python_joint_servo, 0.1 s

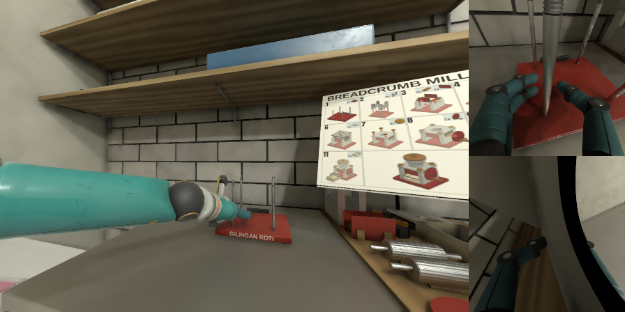R joints -28 76 56 62 -1 84 49, 284 -649 375, 73 62 29, -65 51 56, 0, tips 0 -7 144, 12 5 146, -12 9 146. L joints 83 14 -77 60 -152 18 -37, 639 -206 47, 61 -69 -38, -75 -66 -1, 29, tips 0 24 145, 12 -21 146, -12 -21 146. Torso joints 481. Base. Head -20 -1. Camera 192 -31 211, 94 -34 2, -34 -94 0
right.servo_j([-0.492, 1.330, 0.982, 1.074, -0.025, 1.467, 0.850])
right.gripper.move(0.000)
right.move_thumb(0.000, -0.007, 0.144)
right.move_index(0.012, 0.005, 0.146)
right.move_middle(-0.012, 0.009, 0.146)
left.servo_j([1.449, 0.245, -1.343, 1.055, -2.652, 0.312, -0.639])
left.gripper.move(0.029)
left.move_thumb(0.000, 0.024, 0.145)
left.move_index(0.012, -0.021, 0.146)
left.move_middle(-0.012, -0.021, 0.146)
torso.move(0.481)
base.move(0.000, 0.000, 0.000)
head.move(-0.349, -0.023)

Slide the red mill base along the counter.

right.servo_j([-0.489, 1.325, 0.980, 1.080, -0.020, 1.461, 0.851])
right.move_thumb(0.000, 0.018, 0.129)
right.move_index(0.012, -0.014, 0.136)
right.move_middle(-0.012, -0.021, 0.125)
left.servo_j([1.447, 0.246, -1.342, 1.057, -2.653, 0.313, -0.638])
left.gripper.move(0.006)
left.move_thumb(0.000, 0.022, 0.145)
left.move_index(0.012, 0.001, 0.137)
left.move_middle(-0.012, 0.001, 0.137)
